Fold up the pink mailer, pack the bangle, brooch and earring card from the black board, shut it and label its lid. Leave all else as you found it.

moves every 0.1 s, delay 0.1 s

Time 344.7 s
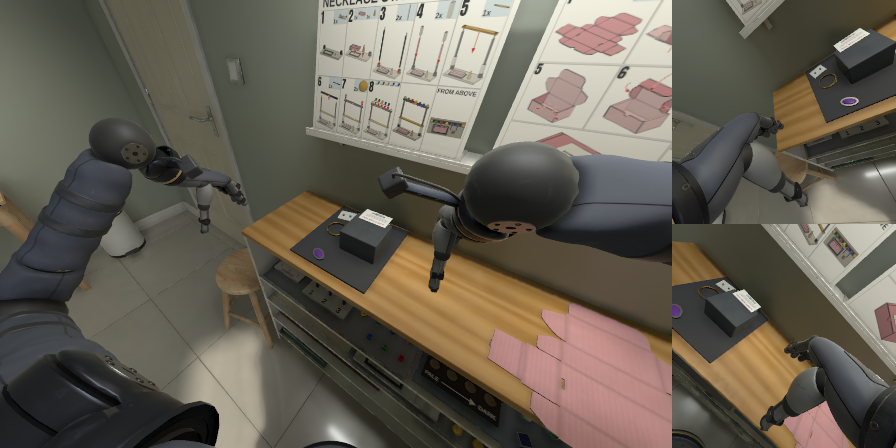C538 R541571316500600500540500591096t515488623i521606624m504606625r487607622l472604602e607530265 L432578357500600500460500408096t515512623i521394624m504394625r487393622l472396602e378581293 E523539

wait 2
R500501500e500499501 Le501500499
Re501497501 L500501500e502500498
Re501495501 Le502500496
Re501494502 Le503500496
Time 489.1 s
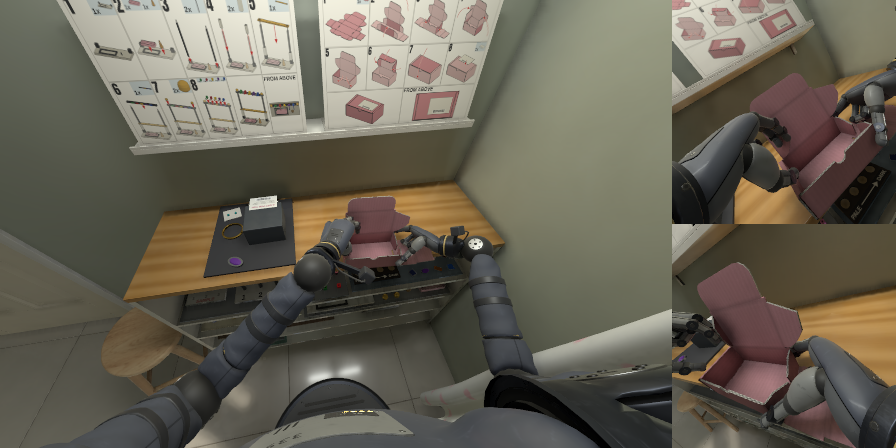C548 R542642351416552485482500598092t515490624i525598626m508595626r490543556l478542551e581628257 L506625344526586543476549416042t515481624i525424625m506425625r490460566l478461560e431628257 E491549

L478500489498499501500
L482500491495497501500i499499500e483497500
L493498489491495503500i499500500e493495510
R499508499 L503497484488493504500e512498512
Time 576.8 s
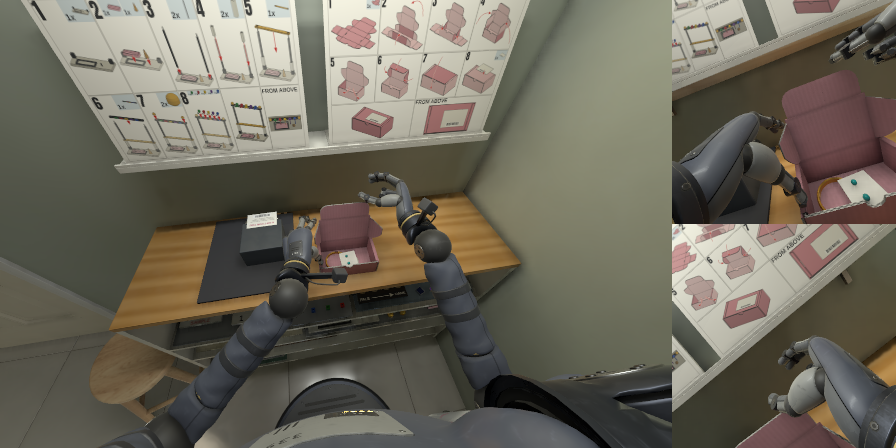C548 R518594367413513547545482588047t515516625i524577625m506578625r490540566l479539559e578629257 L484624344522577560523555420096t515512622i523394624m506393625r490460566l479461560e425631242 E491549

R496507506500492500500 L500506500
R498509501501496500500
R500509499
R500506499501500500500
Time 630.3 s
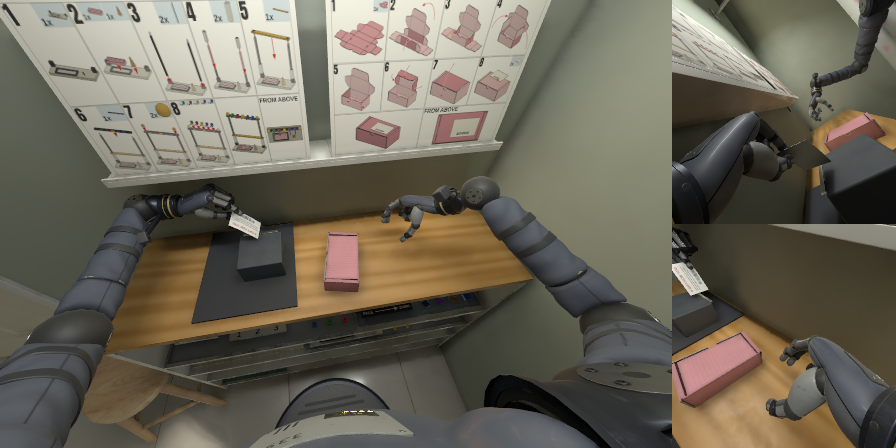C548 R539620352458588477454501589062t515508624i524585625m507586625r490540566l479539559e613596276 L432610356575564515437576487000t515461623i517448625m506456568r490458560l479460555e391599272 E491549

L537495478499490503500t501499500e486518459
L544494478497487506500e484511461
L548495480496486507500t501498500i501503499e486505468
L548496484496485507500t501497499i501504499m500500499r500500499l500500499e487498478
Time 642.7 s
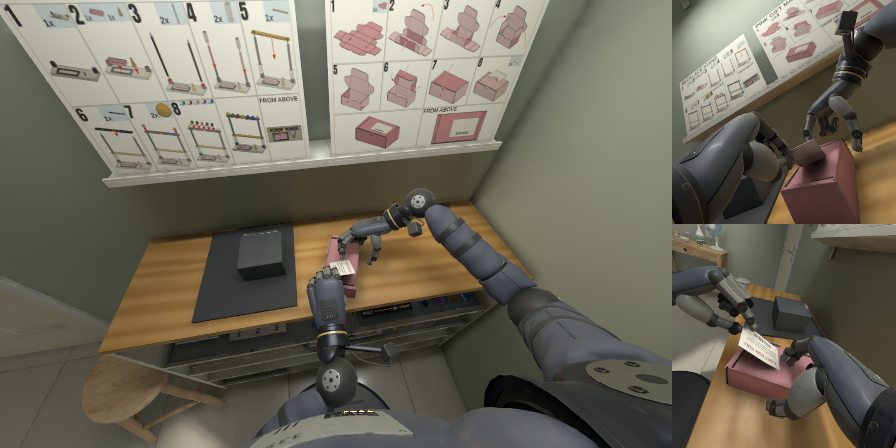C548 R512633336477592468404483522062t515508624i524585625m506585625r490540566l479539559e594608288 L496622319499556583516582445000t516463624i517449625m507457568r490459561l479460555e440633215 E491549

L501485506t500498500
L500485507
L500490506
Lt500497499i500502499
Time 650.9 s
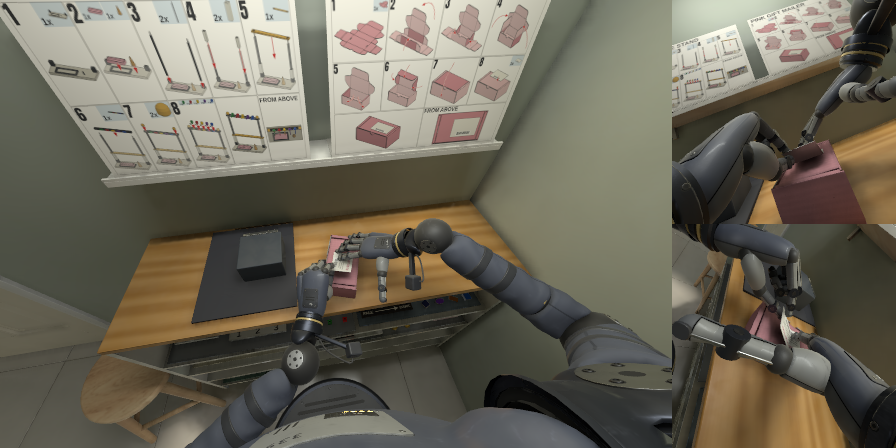C548 R521637331500599511406496533096t622502532i525631609m504645609r483638603l462623585e608604274 L494628324526554580509581443000t516462624i517449625m507457568r490459561l479460555e423632219 E491549

Ri501496503r499505496 L500499499
Ri501498502r500504497
Ri500501500r500502498
Ri499502499
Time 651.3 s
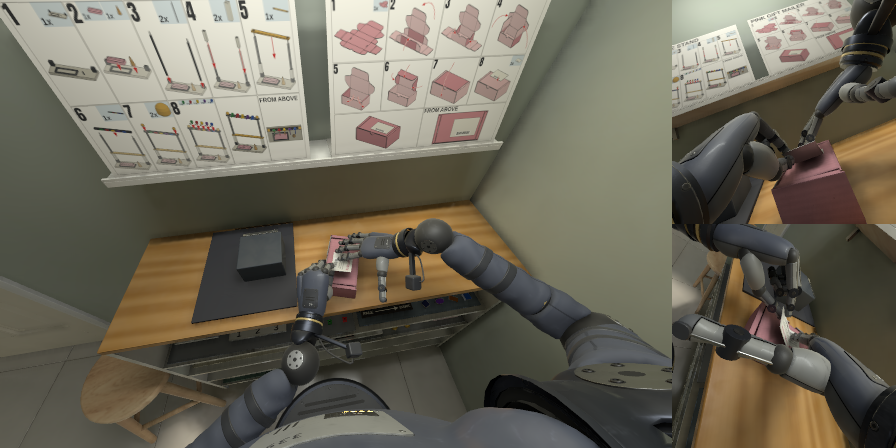C548 R521637331499599512406496533096t622502532i525631610m504645609r482644598l462623585e608603274 L494628324526554580509581443000t516462624i517449625m507457568r490459561l479460555e423632219 E491549

Ri499503497
Ri499506494
R500502500498500500500i499506494
R500504500496500501500i499503497m500500501
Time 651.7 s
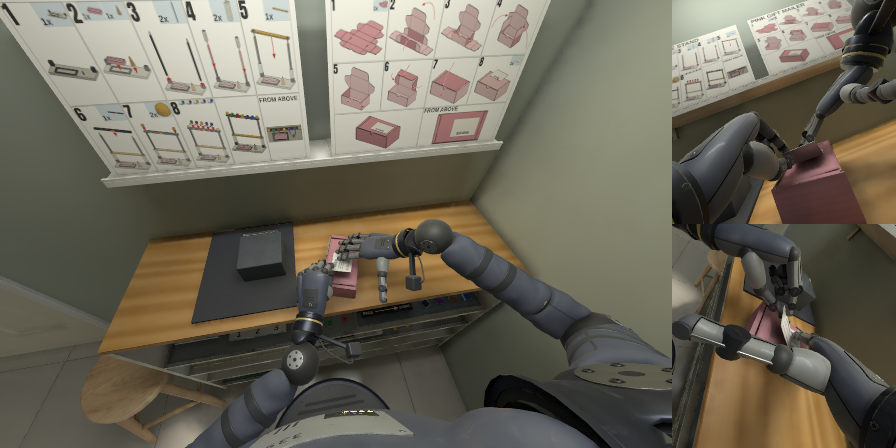C548 R521638331500599511406496533096t622502532i524636605m504646609r482645598l462623585e608604274 L494628324526554580509581443000t515462624i517449625m507457568r490459561l479460555e423632219 E491549

R500506500494500502500i500497503
R500507500492500502500i501495505m500498503 Lt501498499
R499507500492499501500i501495505m500494506
R499507499i501492507m501491508
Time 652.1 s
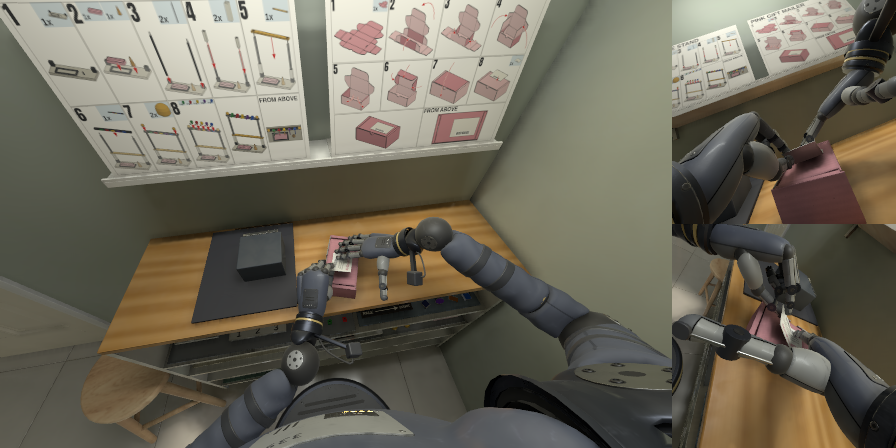C548 R521639331495600503406494533096t622502532i524637605m504649607r482645598l462623585e608604275 L494628324526554580509581443000t515462624i517449625m507457568r490459561l479460555e423632219 E491549

R500508499i501488509m501491507
R501510498498500497500i502490508m502493506
Rm502494505
R502511498i502490507m502493505
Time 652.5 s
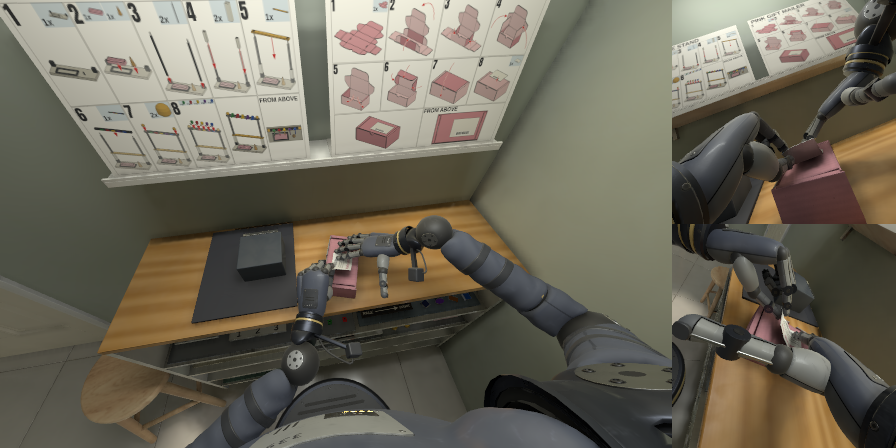C548 R521639331492600502406492533096t622502532i525634607m504647609r482645598l462623585e608604275 L494628324526553580509581443000t516463624i517449625m507457568r490459561l479460555e423632219 E491549

Ri502492506m502493505
R501510497i501493506m502492506
Ri500490507m501491507
Ri499489508m500490509
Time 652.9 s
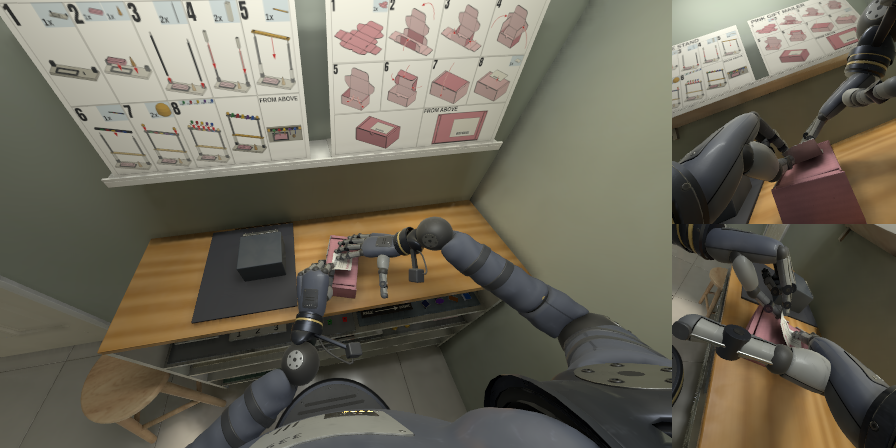C548 R520640331491600502406491533096t622502532i526635607m505647608r482645598l462623585e608604274 L494628324526553580509581443000t516463624i517449625m507457568r490459561l479460555e423632219 E491549

Ri499492507m500489510
R502510497i498489508 Lt500498500i500502500
R502512497i498488508m500488510 Lt500499500i500501500
Ri499490508 Lt500501500i500499500
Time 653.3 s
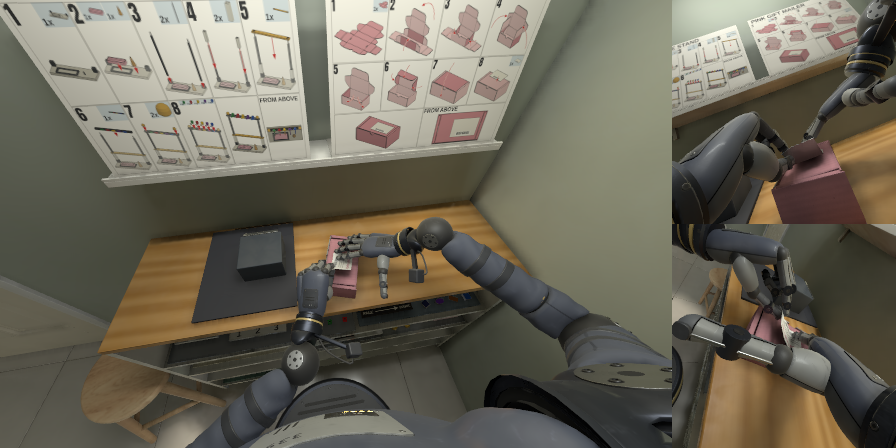C548 R520639331491600502406490533096t622502532i524634608m504646609r482645598l462623585e608604274 L494628324526553580509582443000t516463624i517449625m507457568r490459561l479460555e423632219 E491549

Ri500489508m502489508 Lt500503500i500497500
R503512498i501489508m503491506 Lt500504500i499496500
Ri502496504m505493505
Ri504504497m505494504
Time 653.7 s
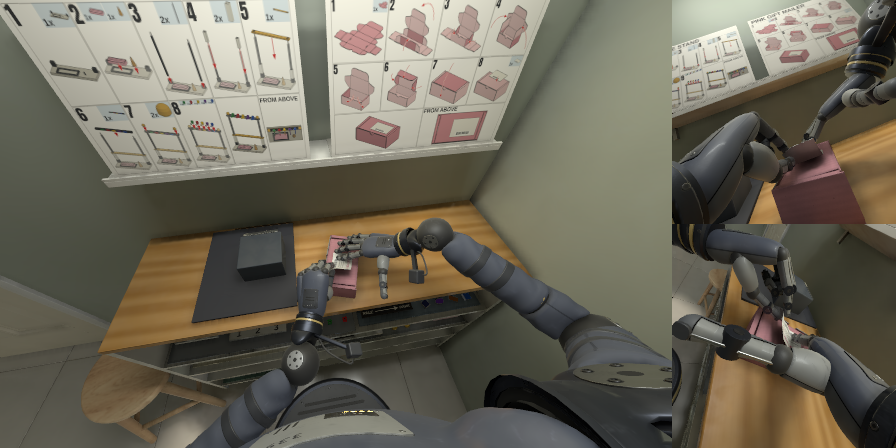C548 R520639332490599503406490533096t622502532i524632609m503645610r482645598l462623585e608604274 L494628324526553580509582443000t516466624i516446625m507457568r490459561l479460555e423632219 E491549

Ri504506495m505494504 Lt500501500
Ri503506494m505494505 Lt500501499
Ri502505494m503490508
R500509497i500501499m502488511
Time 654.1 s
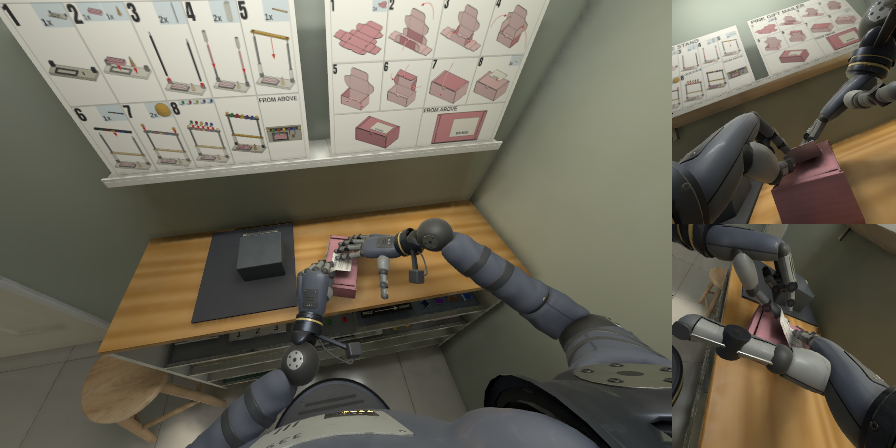C548 R521641331491600502406491534096t622502532i528640602m506650605r482645598l462623585e608604274 L494628324526554580509581443002t516468624i516445625m507457568r490459561l479460555e423632219 E491549

R500510497i499500500m501488511
Rm500489511
R500511498m499488511
Ri500500499m499486513
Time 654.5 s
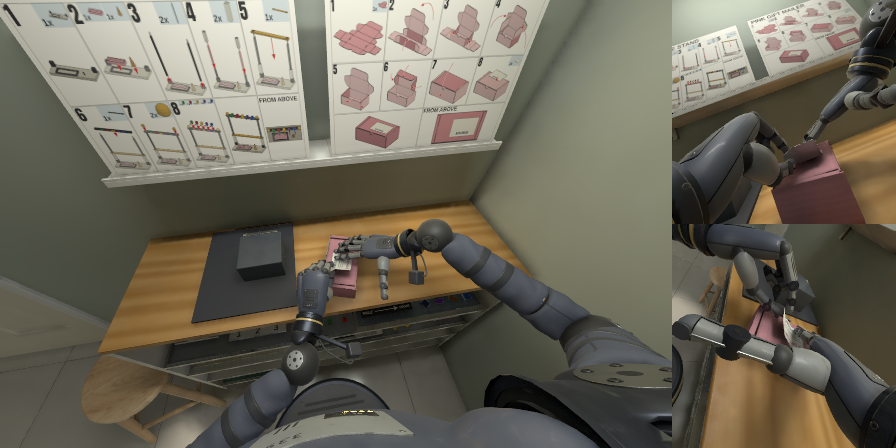C548 R521641331491600502406491533096t622502532i527640601m504651604r482645598l462623585e608604274 L494628324526553580509582443002t516468623i516445625m507457568r490459561l479460555e423632219 E491549

Rm500484513 L499501499
L498502498t500499501
Ri500501499 L497502497
R500511498 L497502496
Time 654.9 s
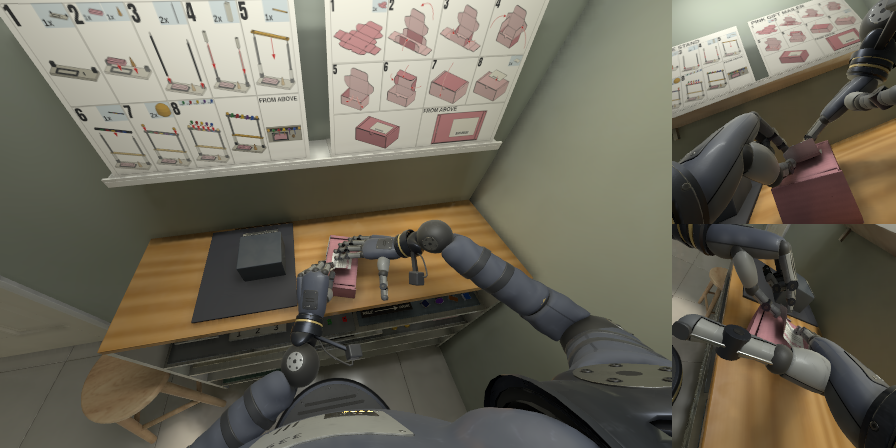C548 R520641331490600503406490533096t622502532i527640600m504650605r482645598l462623585e608604274 L494628323526553580509582443003t516468624i516445625m507457568r490459561l479460555e422632218 E491549

L498501496
L498501497
R501511498
Lt499499499
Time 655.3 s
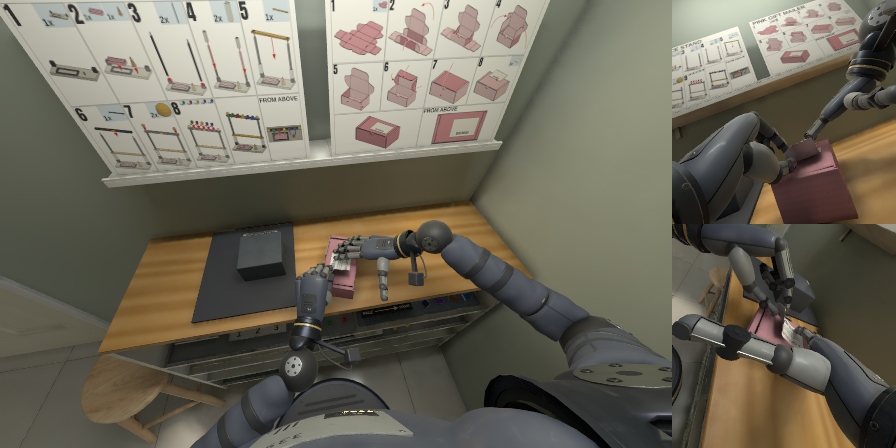C548 R520641331490600503406490533096t622502532i527641599m503651604r482645598l462623585e608605274 L493629322526553580509582443002t516468624i516445625m507457568r490459561l479460555e422631217 E491549

R501512499
hold
hold
R501512498
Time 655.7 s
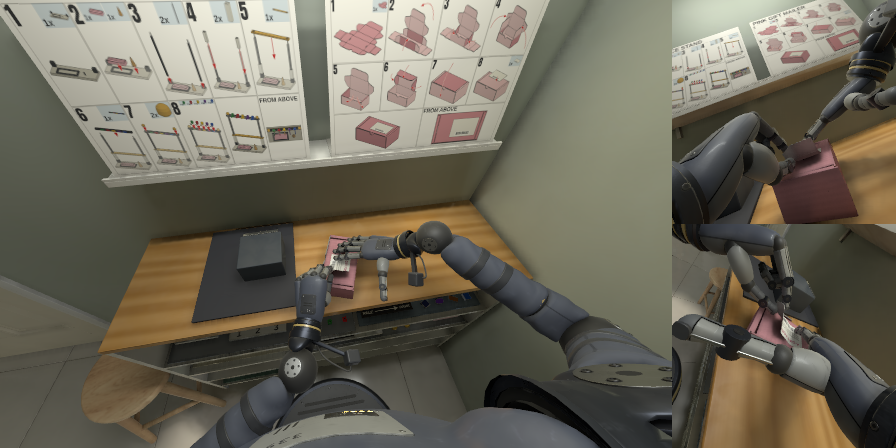C548 R520642331490599503406489533096t622502532i527642599m503651603r482645598l462623585e608605273 L493629322526553580509582443001t515467624i516445625m507457568r490459561l479460555e421631217 E491549

Ri500500499 L499501502t500501500
L499501503
R501512499i500501499
L499501502
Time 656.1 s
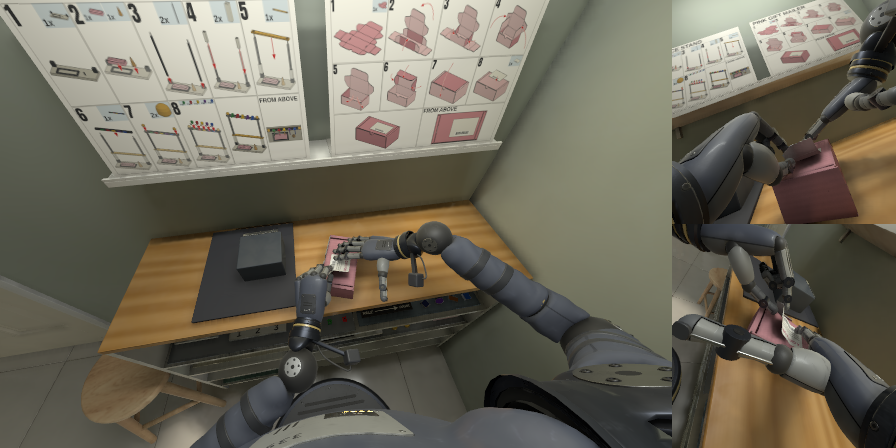C548 R520642331490599503406489533096t622502532i527642598m503652603r482645598l462623585e608605273 L493629322526553580509582443002t515467624i516445625m507457568r490459561l479460555e422631217 E491549

Lt501500500
hold
R501512498
hold
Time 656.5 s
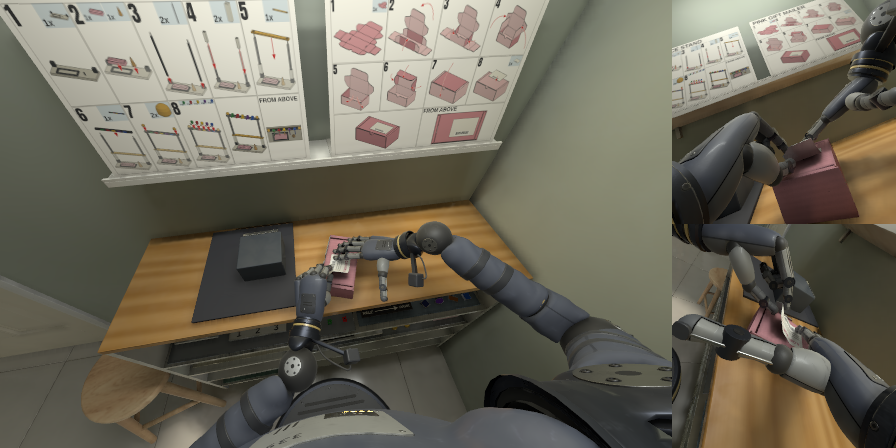C548 R520642331490599503406489533096t622502532i527643598m503652603r482645598l462623585e608605273 L493629322526553580509582443002t516467624i516445625m507457568r490459561l479460555e421631217 E491549

Lt500500501
R501513499498499491500
R502514499502499490500
R502514499505499489500
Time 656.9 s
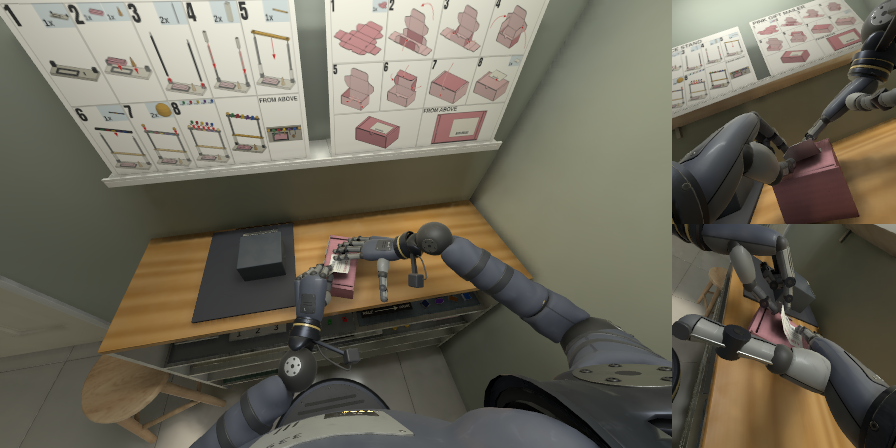C548 R520642332491599508406489532096t622502532i527643597m503652602r482645598l462623585e608605272 L493629322526553580509582443002t516468624i516445625m507457568r490459561l479460555e421631217 E491549

R501513500505499489500i500500499
R502513500505499489500
R502514500505500489500i500500499 Lt500500499
R502514500502500490500
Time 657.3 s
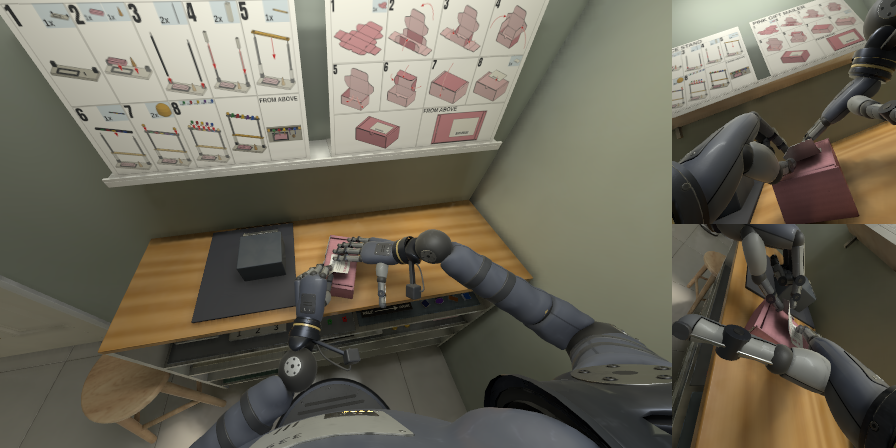C548 R521642332496597522405489531096t622502532i526644595m502652602r482645598l462623585e609605270 L493629322526553580509582443002t516467624i516445625m507457568r490459561l479460555e421631217 E491549

hold
hold
R502514501
hold
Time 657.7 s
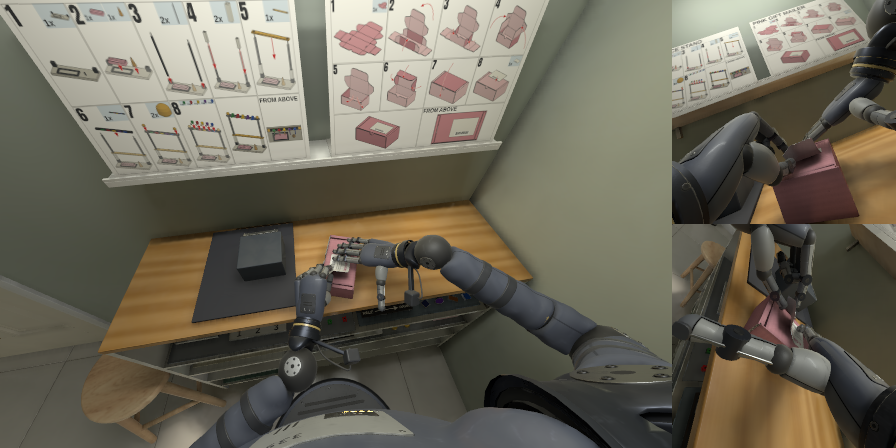C548 R521643332496597524405489530096t622502532i525645594m501652602r482645598l462623585e609605270 L493629322526553580509582443002t516467624i516445625m507457568r490459561l479460555e421631217 E491549

hold
hold
R502514500497501491500
R503514500500500490500
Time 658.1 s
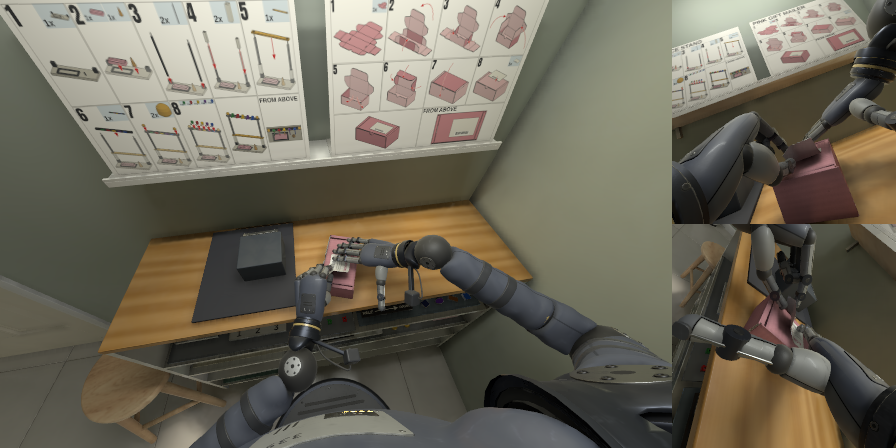C548 R521643333496597524405489530096t622502532i525645594m501652602r482645598l462623585e610605270 L493629322526553580509582443002t516467624i516445625m507457568r490459561l479460555e421631217 E491549

R503514501502500489500
R502514501503500489500
R502514501502501489500 Lt500500501
R502513501499501490500
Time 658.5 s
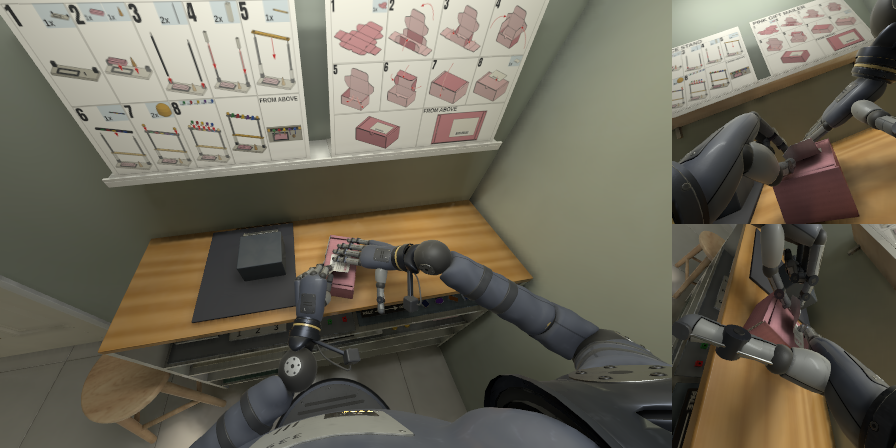C548 R521643333499594533405489528096t622502532i524646593m500652603r482645598l462623585e610606268 L493629322526553580509582443002t516467624i516445625m507457568r490459561l479460555e421631217 E491549

hold
R503514501
hold
hold
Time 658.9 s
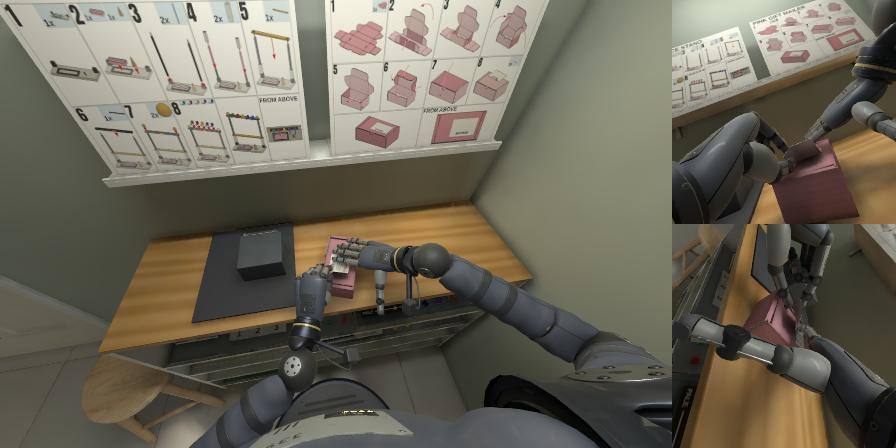C548 R521643333499594535405489528096t622502532i524646592m500652603r482645598l462623585e610606268 L493629322526553580509582443002t516467624i516445625m507457568r490459561l479460555e421631217 E491549

R501509501494501492500 Lt500501499
R499503501492501492500
R499498501491501493500
R499495499489501496500i501499501m503486513
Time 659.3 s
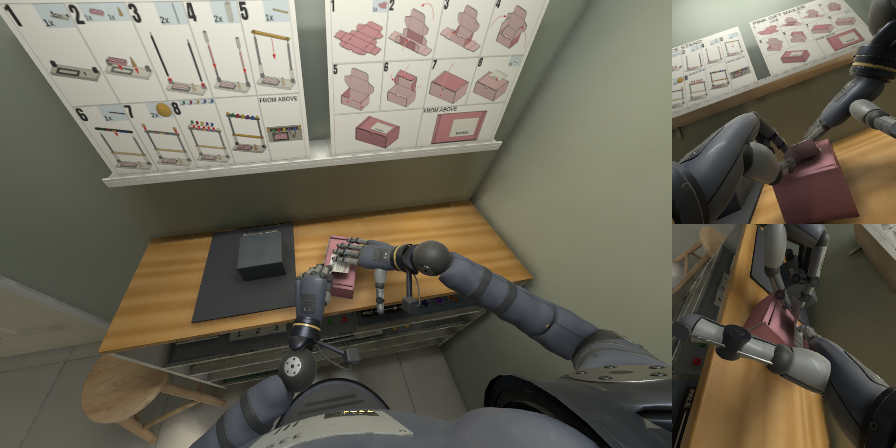C548 R520641333500595531405491529096t622502532i525644594m501649606r482645598l462623585e609605270 L493629322526553580509582443002t516468624i516445625m507457568r490459561l479460555e422631217 E491549

R499495494485501498500m502486511
R500497489482501500500i500500499m501488510 Lt500499500
R501503488485501501500m502488509
R502509490491501500500
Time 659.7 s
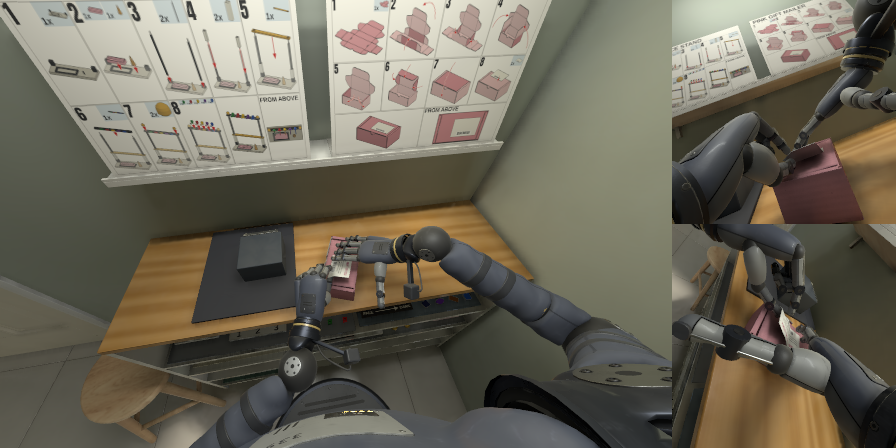C548 R520639328497599510405494532096t622502532i526644595m499644611r482645598l462623585e608604273 L493629322526554580509581443002t516468623i516445625m507457568r490459561l479460555e422631217 E491549

R502512493495500498500
R503514495m504487509 Lt499500501
R504516495m504486511
R504517495
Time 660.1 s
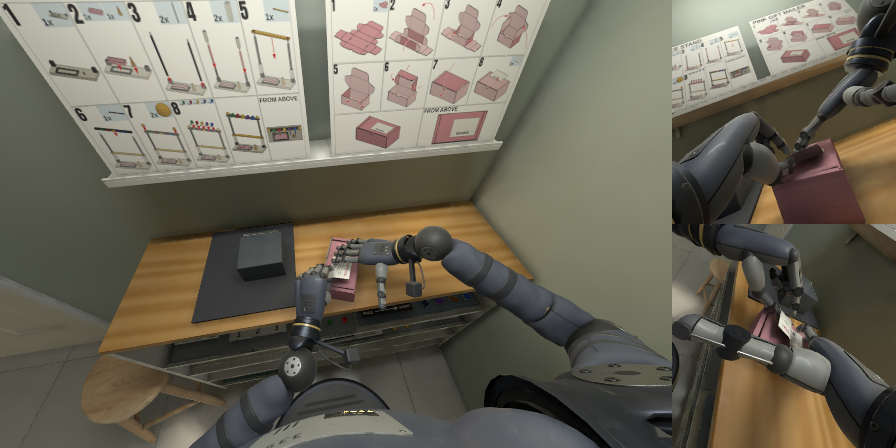C548 R520641327494599509406492533096t622502532i526644594m495648606r482645597l462623585e609604271 L493629322526553580509582443002t515467624i516445625m507457568r490459561l479460555e422631217 E491549

R505518496
R505518496
hold
R503514497 Lt500500499
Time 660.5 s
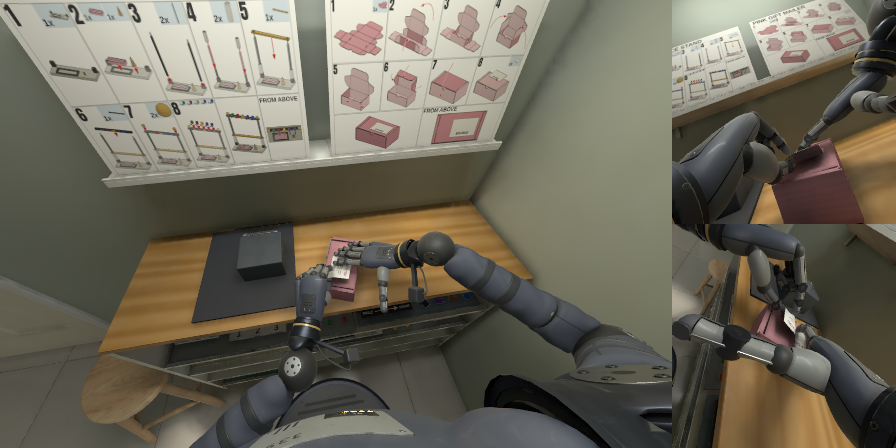C548 R521642327493599510406489533096t622502532i526644594m494653602r482645597l462623585e611604269 L493629322526553580509582443002t515467624i516445625m507457568r490459561l479460555e422631217 E491549

Rm507479518
hold
R502513497 Lt501500500
hold
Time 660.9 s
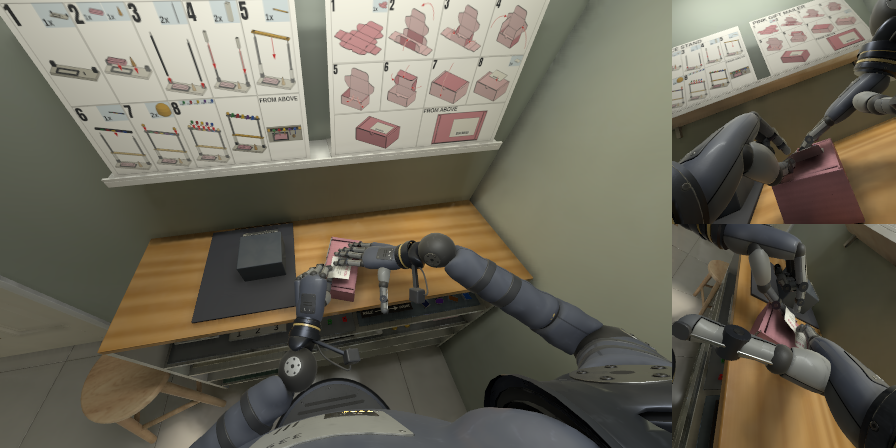C548 R521643327492599511406489532096t622502532i526644594m494653601r482645597l462623585e611604269 L493629322526553580509582443002t515467623i516445625m507457568r490459561l479460555e422631217 E491549

Lt501500500
R503511501
R503508505
R501503505
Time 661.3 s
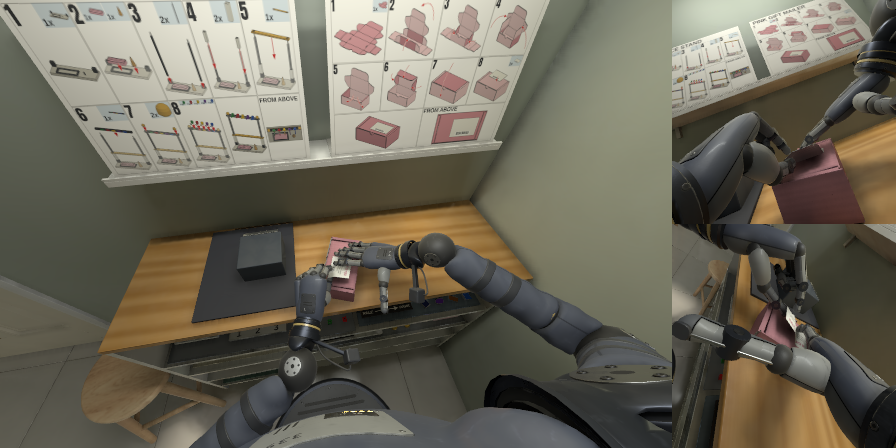C548 R521642328492599510406489532096t622502532i526644594m497653602r482645597l462623585e610604270 L493629322526553580509582443002t516467624i516445625m507457568r490459561l479460555e422631217 E491549

R499500504
R499497501 Lt500501500
R499494498
R500492494
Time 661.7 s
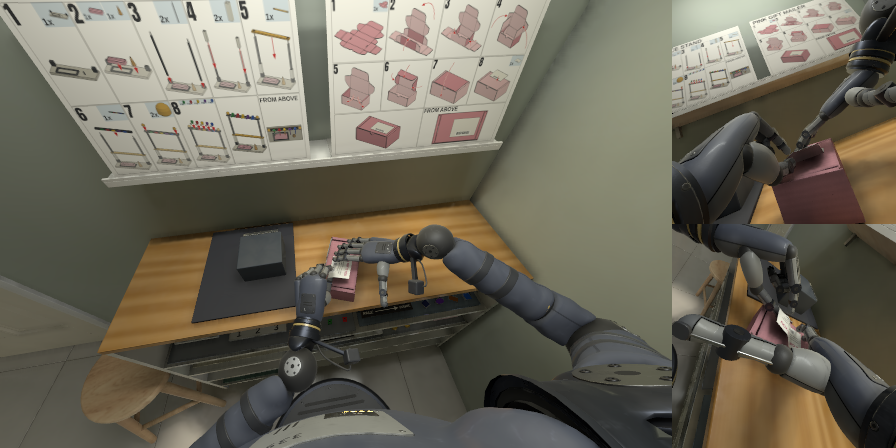C548 R520638329495600508405493532096t622502532i526644594m500643611r482645597l462623585e609603273 L493629322526554580509581443002t516468624i516445625m507457568r490459561l479460555e422631217 E491549

R501492491 Lt499500501
R501495493
hold
hold
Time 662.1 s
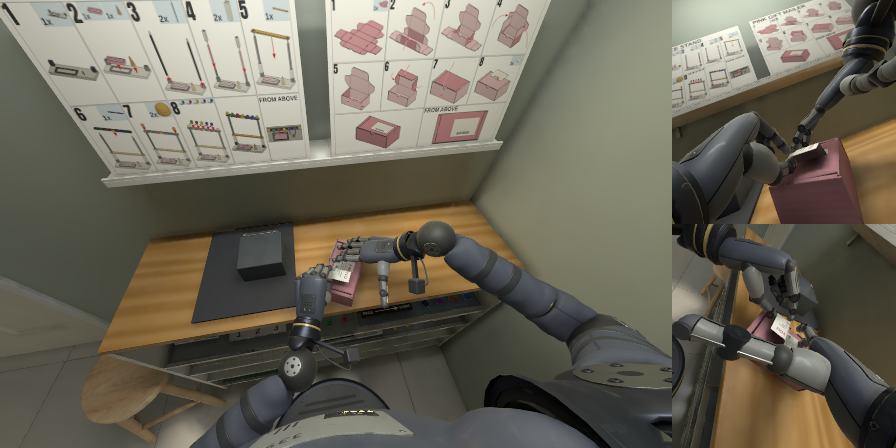C548 R520636326498600507405496532096t622502532i526644594m500635617r482645597l462623585e609603274 L493629322526554580509581443002t516468624i516445625m507457568r490459561l479460555e422631217 E491549

hold
hold
R500492500 Lt499499499
R499483500
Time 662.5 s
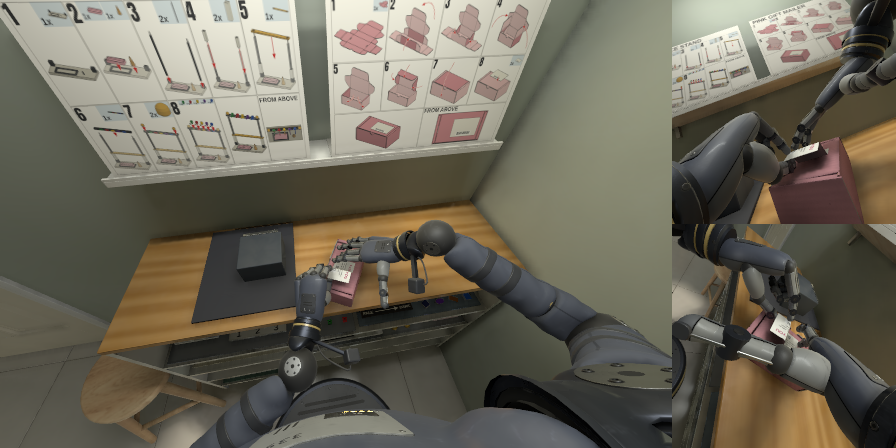C548 R520636326498600506405496532096t622502532i526644594m500635618r482645597l462623585e609602274 L493629322526554580509581443002t516468625i516445625m507457568r490459561l479460555e422631217 E491549

R498478501m500498501 L499500497
R499479501 L498500495
R499487501 L498500494
L498499494
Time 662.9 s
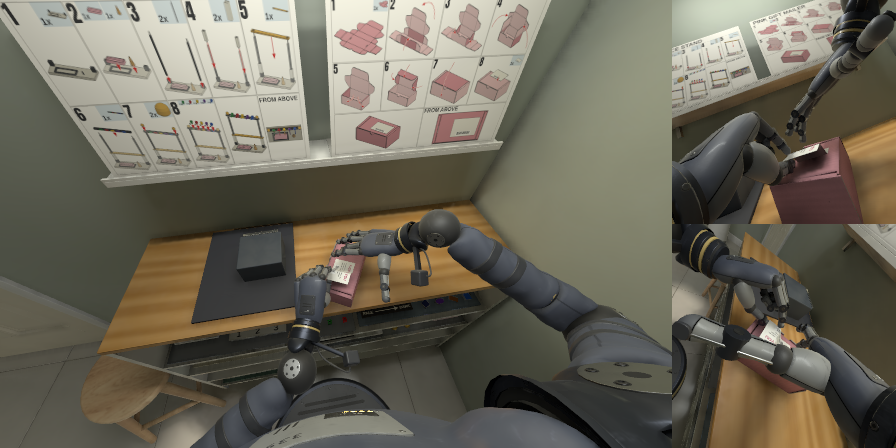C548 R520627326499600506405497532096t622502532i526644594m501631620r482645597l462623585e609600278 L493629320526554580509581443001t515467624i516445625m507457568r490459561l479460555e421631215 E491549

R500500500 Lt500501500
L500500499
hold
hold
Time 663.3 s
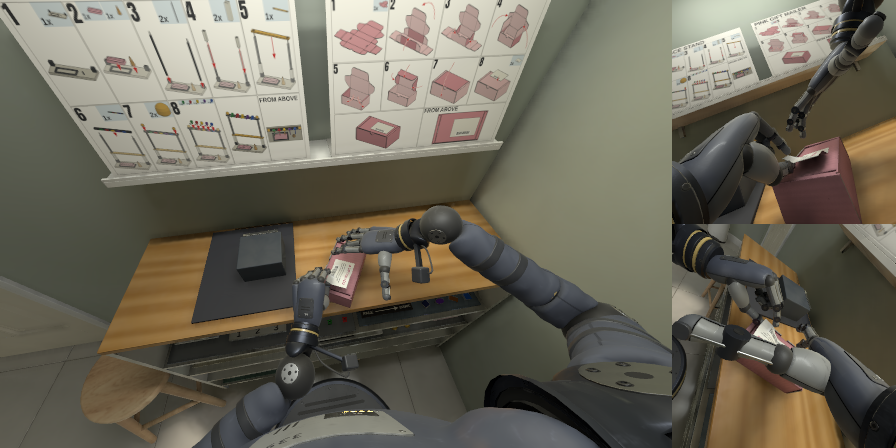C548 R520627326499600506405497532096t622502532i526644594m501631620r482645597l462623585e609600278 L492629319526554580509581443002t515468624i516445625m507457568r490459561l479460555e420631214 E491549

hold
hold
L500500499t501500500
L501500498
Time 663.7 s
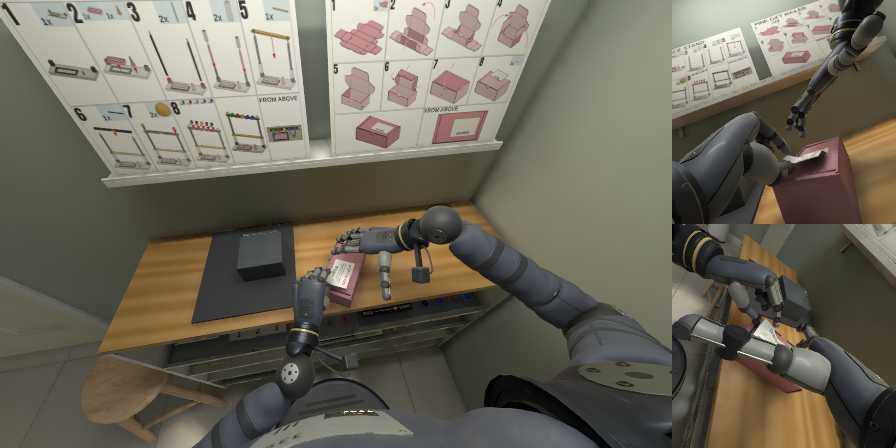C548 R520627326499600506405497532096t622502532i526644594m501631620r482645597l462623585e609600278 L492629319526554580509581443002t515468624i516445625m507457568r490459561l479460555e420631214 E491549

hold
Lt501499500
hold
hold
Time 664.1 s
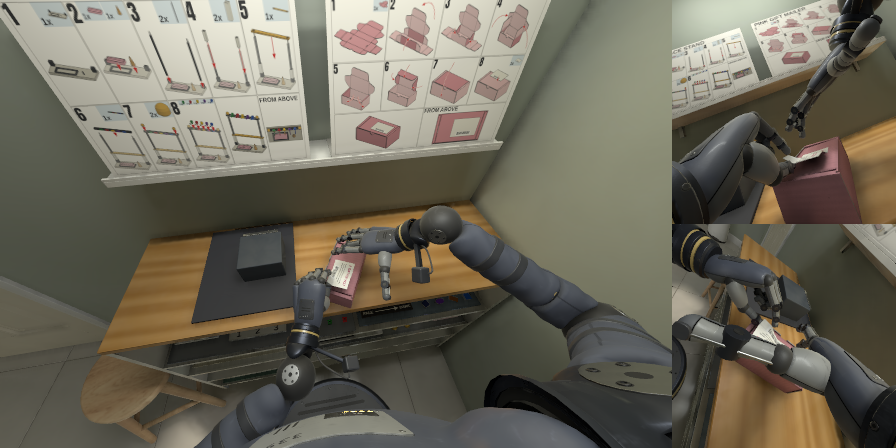C548 R520627326499600506405497532096t622502532i526644594m501631620r482645597l462623585e609600278 L493629319526554580509581443002t516468624i516445625m507457568r490459561l479460555e421631214 E491549

hold
hold
Rt500503502
Rt500524513i500500501m500504498 Lt500500501
Rt488558528i500500502m502511493
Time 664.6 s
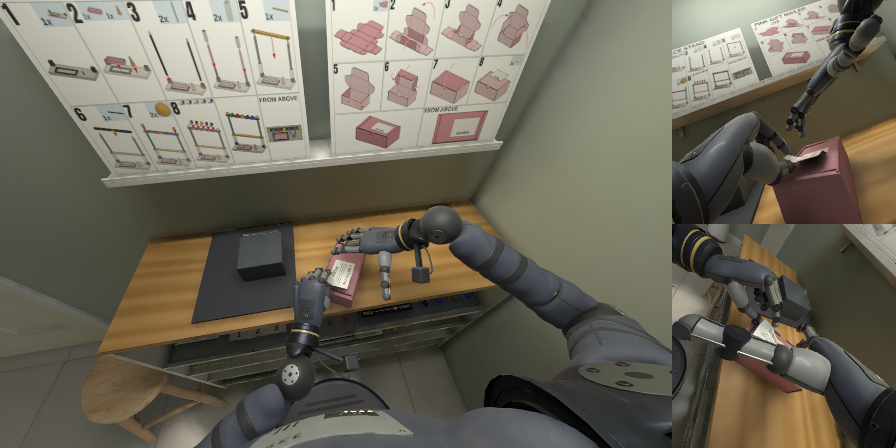C548 R520627326499600506405497532096t622503532i526644594m501631620r482645597l462623585e609600278 L493629319526554580509581443001t516467624i516445625m507457568r490459561l479460555e421631214 E491549

Rt461582536i501499502m503518486l499500500
Rt436580530i501499503m503515488
Rt444551518i501499501m502510491l498499501
Rt464523507m501506494 Lt500500499
